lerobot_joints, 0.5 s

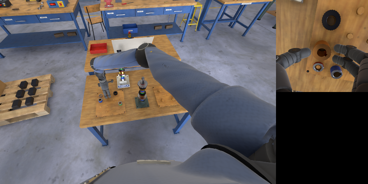R joints 76 -5 -114 51 -63 2 -39, 850 150 27, 1 0 -100, -99 -15 -1, 54, tips 0 -39 164, 15 38 165, -15 37 165. Torso joints 892. Base. Head -11 52. Camera 133 -15 929, 60 -11 -80, -18 -98 0
{"j1.pos": 76.0, "j2.pos": -4.8, "j3.pos": -114.1, "j4.pos": 51.4, "j5.pos": -63.1, "j6.pos": 2.0, "j7.pos": -39.0, "grip.pos": 35, "thumb_x.pos": 0.0, "thumb_y.pos": -38.8, "thumb_z.pos": 163.6, "index_x.pos": 15.2, "index_y.pos": 37.5, "index_z.pos": 164.7, "middle_x.pos": -15.2, "middle_y.pos": 37.4, "middle_z.pos": 164.7, "t1.pos": 891.6, "forward.pos": 0.0, "left.pos": 0.0, "turn_left.pos": 0.0, "pan.pos": -10.6, "tilt.pos": 52.3}

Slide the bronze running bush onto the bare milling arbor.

{"j1.pos": 75.5, "j2.pos": -4.9, "j3.pos": -114.3, "j4.pos": 50.9, "j5.pos": -62.6, "j6.pos": 1.8, "j7.pos": -39.2, "grip.pos": 30, "thumb_x.pos": 0.0, "thumb_y.pos": -38.4, "thumb_z.pos": 162.6, "index_x.pos": 15.2, "index_y.pos": 34.4, "index_z.pos": 159.9, "middle_x.pos": -15.2, "middle_y.pos": 34.3, "middle_z.pos": 159.9, "t1.pos": 891.7, "forward.pos": 0.0, "left.pos": -0.1, "turn_left.pos": 0.0, "pan.pos": -10.6, "tilt.pos": 52.4}
